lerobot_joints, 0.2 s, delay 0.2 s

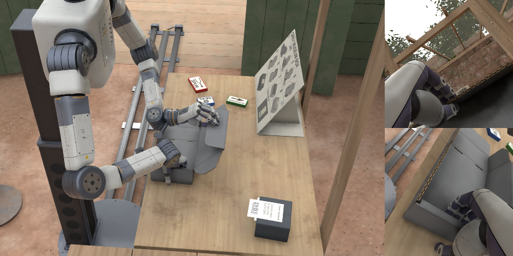R joints 9 40 -52 103 52 -53 -42, 328 -125 822, -2 -12 -99, 14 98 -12, 44, tips 15 19 124, 22 81 126, 4 76 126, -12 75 122, -28 77 109. L joints 21 20 -83 90 -86 -75 110, 484 -9 993, 92 -9 -39, -38 4 -92, 0, tips 15 -39 124, 21 -52 126, 4 -53 125, -13 -52 122, -28 -52 109. Torso joints 880. Base. Camera 484 -1335 2134, -5 75 -66, 100 6 0
{"right_j1.pos": 8.5, "right_j2.pos": 39.9, "right_j3.pos": -51.5, "right_j4.pos": 103.1, "right_j5.pos": 51.9, "right_j6.pos": -53.2, "right_j7.pos": -42.3, "right_grip.pos": 46, "right_thumb_x.pos": 15.0, "right_thumb_y.pos": 19.3, "right_thumb_z.pos": 124.4, "right_index_x.pos": 21.8, "right_index_y.pos": 80.6, "right_index_z.pos": 125.8, "right_middle_x.pos": 4.1, "right_middle_y.pos": 76.3, "right_middle_z.pos": 126.3, "right_ring_x.pos": -12.5, "right_ring_y.pos": 75.1, "right_ring_z.pos": 122.1, "right_little_x.pos": -27.6, "right_little_y.pos": 77.4, "right_little_z.pos": 109.4, "left_j1.pos": 20.6, "left_j2.pos": 19.7, "left_j3.pos": -82.8, "left_j4.pos": 89.9, "left_j5.pos": -85.7, "left_j6.pos": -75.2, "left_j7.pos": 110.4, "left_grip.pos": 0, "left_thumb_x.pos": 15.0, "left_thumb_y.pos": -38.6, "left_thumb_z.pos": 124.2, "left_index_x.pos": 20.8, "left_index_y.pos": -52.4, "left_index_z.pos": 125.6, "left_middle_x.pos": 3.6, "left_middle_y.pos": -52.9, "left_middle_z.pos": 125.5, "left_ring_x.pos": -12.9, "left_ring_y.pos": -51.7, "left_ring_z.pos": 122.3, "left_little_x.pos": -27.9, "left_little_y.pos": -52.1, "left_little_z.pos": 108.8, "t1.pos": 879.9, "forward.pos": 0.0, "left.pos": 0.0, "turn_left.pos": 0.0}

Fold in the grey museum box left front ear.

{"right_j1.pos": 8.7, "right_j2.pos": 38.5, "right_j3.pos": -52.4, "right_j4.pos": 100.8, "right_j5.pos": 49.6, "right_j6.pos": -53.9, "right_j7.pos": -41.7, "right_grip.pos": 56, "right_thumb_x.pos": 15.1, "right_thumb_y.pos": 19.4, "right_thumb_z.pos": 124.4, "right_index_x.pos": 19.7, "right_index_y.pos": 87.0, "right_index_z.pos": 126.7, "right_middle_x.pos": 4.1, "right_middle_y.pos": 88.4, "right_middle_z.pos": 128.3, "right_ring_x.pos": -12.4, "right_ring_y.pos": 75.3, "right_ring_z.pos": 121.7, "right_little_x.pos": -27.5, "right_little_y.pos": 77.2, "right_little_z.pos": 109.4, "left_j1.pos": 19.2, "left_j2.pos": 23.2, "left_j3.pos": -80.8, "left_j4.pos": 105.7, "left_j5.pos": -72.9, "left_j6.pos": -73.9, "left_j7.pos": 95.0, "left_grip.pos": 8, "left_thumb_x.pos": 14.9, "left_thumb_y.pos": -33.1, "left_thumb_z.pos": 124.4, "left_index_x.pos": 21.0, "left_index_y.pos": -57.4, "left_index_z.pos": 126.4, "left_middle_x.pos": 3.4, "left_middle_y.pos": -58.0, "left_middle_z.pos": 125.9, "left_ring_x.pos": -13.2, "left_ring_y.pos": -56.8, "left_ring_z.pos": 122.5, "left_little_x.pos": -27.9, "left_little_y.pos": -57.1, "left_little_z.pos": 108.8, "t1.pos": 878.4, "forward.pos": 0.0, "left.pos": -0.1, "turn_left.pos": 0.0}
